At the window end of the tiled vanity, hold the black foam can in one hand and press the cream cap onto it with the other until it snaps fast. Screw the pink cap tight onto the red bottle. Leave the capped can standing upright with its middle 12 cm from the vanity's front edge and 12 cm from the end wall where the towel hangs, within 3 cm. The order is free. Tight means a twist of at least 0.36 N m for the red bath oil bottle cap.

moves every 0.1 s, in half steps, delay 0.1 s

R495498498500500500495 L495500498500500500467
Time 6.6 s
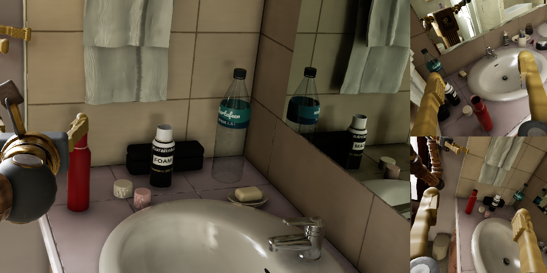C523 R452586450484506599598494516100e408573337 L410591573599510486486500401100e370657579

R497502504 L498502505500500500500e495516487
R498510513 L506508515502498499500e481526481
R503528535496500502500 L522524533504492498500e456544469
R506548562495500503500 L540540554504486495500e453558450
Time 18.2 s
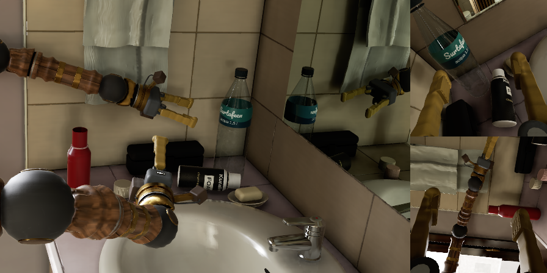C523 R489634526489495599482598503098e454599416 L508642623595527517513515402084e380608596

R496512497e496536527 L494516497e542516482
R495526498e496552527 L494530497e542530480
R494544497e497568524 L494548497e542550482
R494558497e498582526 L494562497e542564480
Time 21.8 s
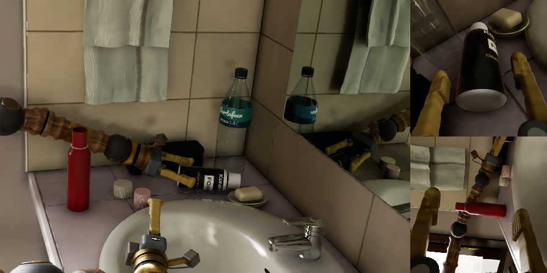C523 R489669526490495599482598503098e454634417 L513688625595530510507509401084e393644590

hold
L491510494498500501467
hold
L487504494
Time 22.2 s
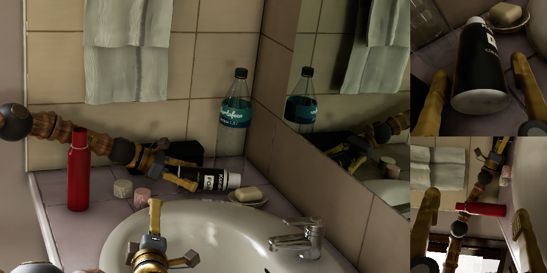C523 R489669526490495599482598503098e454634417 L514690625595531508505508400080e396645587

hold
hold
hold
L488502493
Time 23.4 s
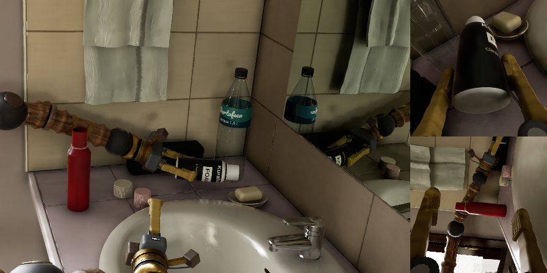C523 R489669526489495599482598503098e454634417 L512684625595531508506508401060e392639590

hold
hold
hold
hold
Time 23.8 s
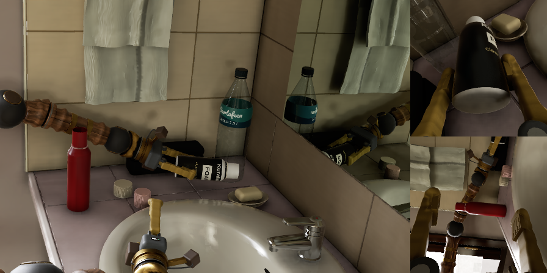C523 R489669526489495599482598503098e454634417 L512683625595531508506508400060e391638591

hold
L490500495
hold
hold
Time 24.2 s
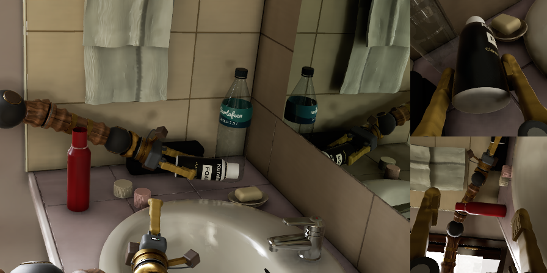C523 R489669526489495599482598503098e454634417 L512683625595531508506508400060e391638591

hold
hold
R495490496e497516521 L491490497e537508476
R495478496e497502521 L491478497e535496477
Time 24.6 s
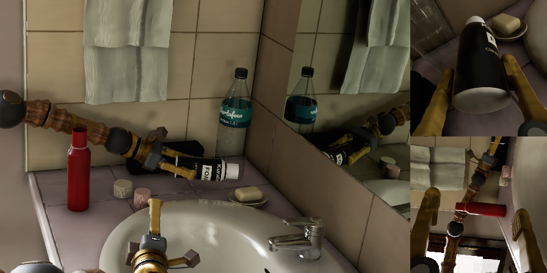C523 R489669526489495599482598503098e454634417 L512683625595531508506508400060e391638591

R495462496e497486521 L491462497e535480477
R495446496e497472521 L490446495e535466477
R493432497e497458521 L490432495e534452478
R495430496e497456521 L490430495e536448479
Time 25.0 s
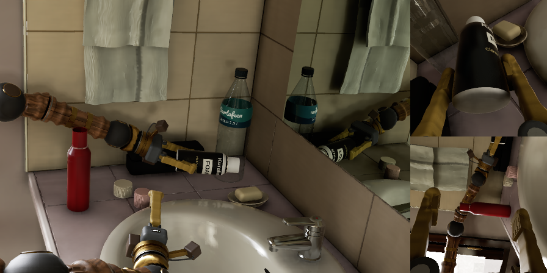C523 R489663526489495599482598503098e454629416 L512677625595531508506508400060e391634591

R493434497e497458521 L490434495e536450479
R495438496e497460525 L491438497e538454478
R496440498e497464525 L491440497e540458477
R495438496e497462525 L491440497e540456477
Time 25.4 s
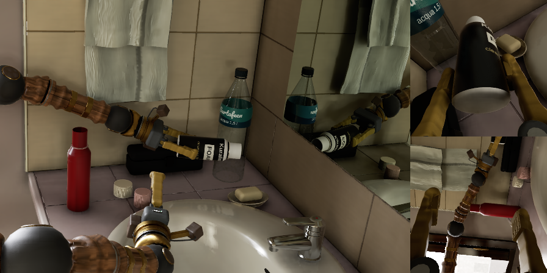C523 R489652526490495599482598503098e454619416 L512666625595531508506508400060e390623591

R493442497e497466525 L490442495e538458478
R493444497e498470523 L490446495e540460477
R495442496e497466525 L490442495e540458477
R495444496e497468525 L491444497e541462476
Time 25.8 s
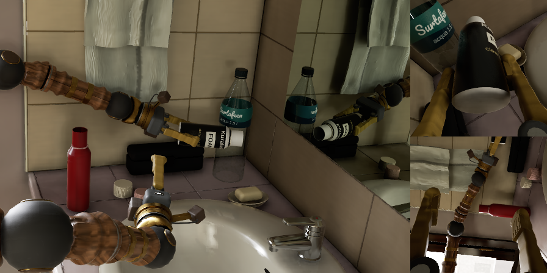C523 R489643526489495599482598503098e454609416 L512657625595531508506508400060e390614591

R495446496e497470525 L491446497e541464476
R493456497e497478528 L490456495e543472474
R494468499e497490528 L490470495e543484474
Le543498474
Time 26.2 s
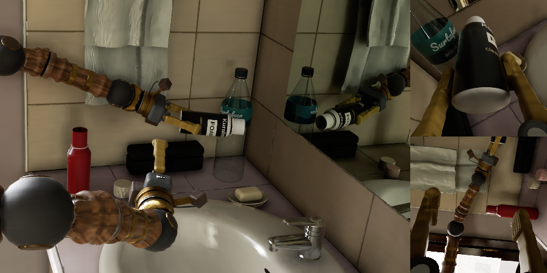C523 R489635526489495599482598503098e454601416 L512649625595531508506508400060e390605591

hold
R495498496
hold
hold
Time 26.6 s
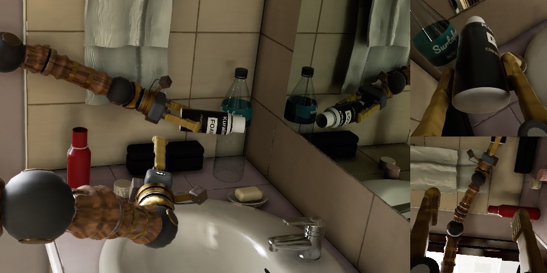C523 R489634526489495599482598503098e454599416 L512648625595531508506508400060e390603591

L493506485502498503500
L496516472504498509500
L505538445510498522500
L510554420516496532500
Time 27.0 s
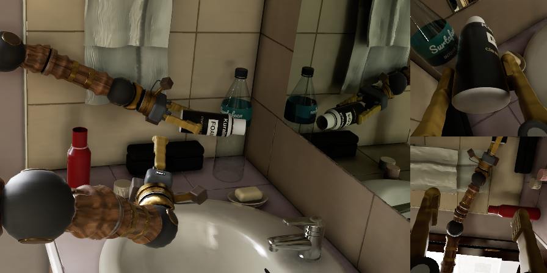C523 R489634526489495599482598503098e454599416 L513650622593535509506510401060e391602591

L511564393519496540500
L504562378519494545500
L483542371514494543500
L459514371509492539500
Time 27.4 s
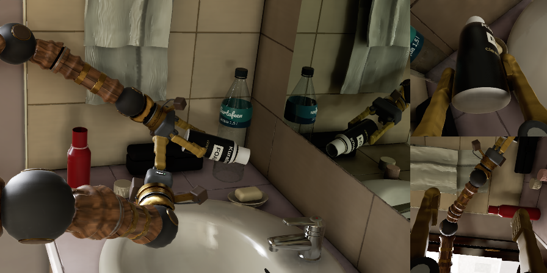C523 R489634526489495599482598503098e454599416 L516660604583554515504521402060e400592583

L433484374500490533500
L414466375494488528500
L406452373490488521500
L405446368489490517500
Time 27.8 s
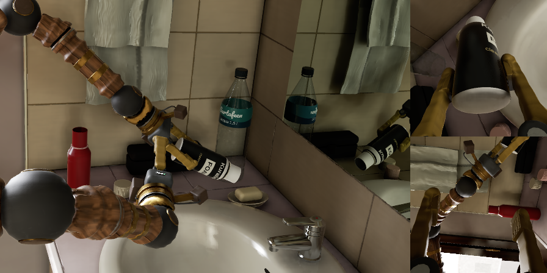C523 R489634526489495599482598503098e454599416 L508656586573565518505522403060e403576576

L413440366488494508500
L420436361487498499500
L427432362486500490500
L434430362485504484500
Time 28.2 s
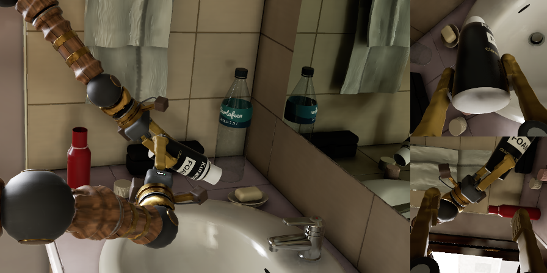C523 R489634526489495599482598503098e454599416 L496646565571569517508516402060e397561571

L443434375485504481500
L454442392488504482500
L465456420491504487500e509506499
L475470447493504490500e516508495
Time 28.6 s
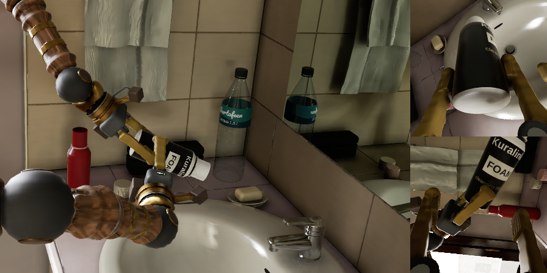C523 R489634526489495599482598503098e454599416 L487636546577563512508509401060e390556573

Le520510494
hold
hold
hold
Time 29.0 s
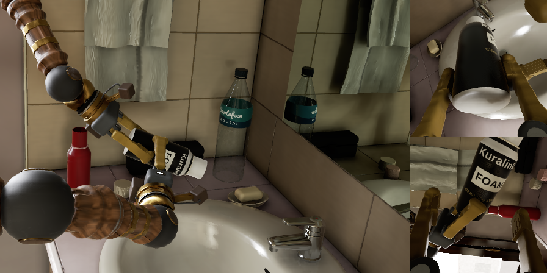C523 R489634526489495599482598503098e454598416 L486634541579560509506507400060e389556574

hold
hold
L494498499
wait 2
R493498504500502504500
R490498514500504512484
R486496533500506519500
R483496551500508522500
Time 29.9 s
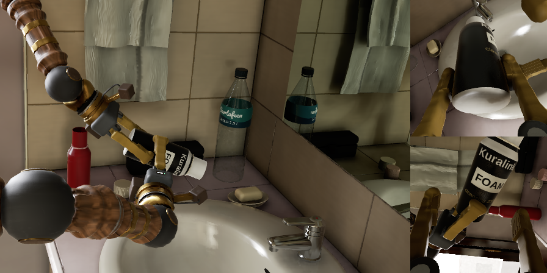C523 R489634527490494599480598503095e454599417 L486634541579560509506507400060e389556574

R481494567500508522500
R483494573499508517500
R486494566500506512500
R489494553
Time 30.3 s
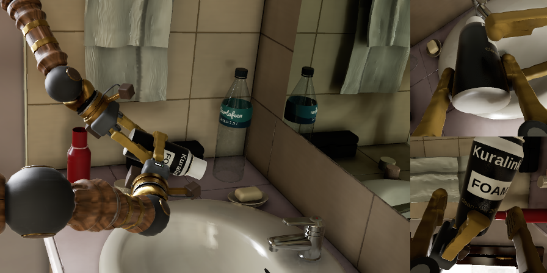C523 R487633537494494600469595504082e452601423 L486634541579560509506507400060e389556574

R490496533
R493496514500500500469
R493498504500500500500
hold
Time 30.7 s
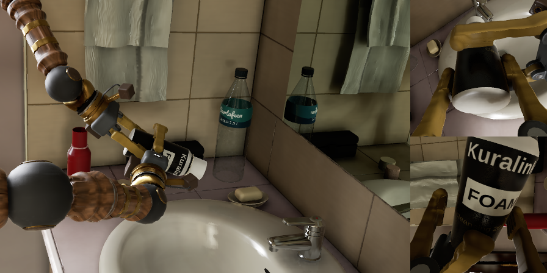C523 R487633544495494600467594505078e450602430 L486634541579560509506507400060e389556574

R492498498
hold
hold
L494500499500500500524
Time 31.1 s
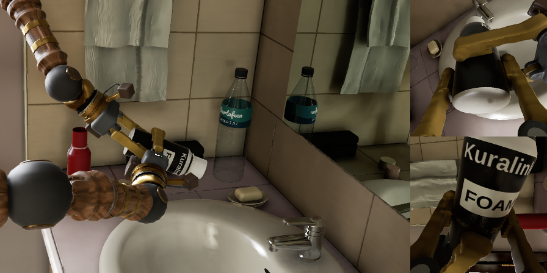C523 R487633545495494600467594504058e450602430 L486633541579560509506507400060e389556574

R493498497501502502490
hold
hold
R494498494
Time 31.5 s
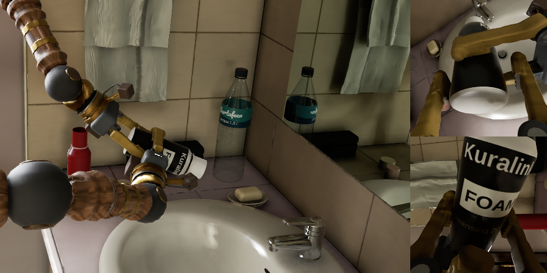C523 R487633545495493600466594505057e450603431 L485634541579560509506507400085e389556574

hold
L492496498
L484492498
L472480497
L457468497
R491500497500502496500 L450454504498498501487e473478496
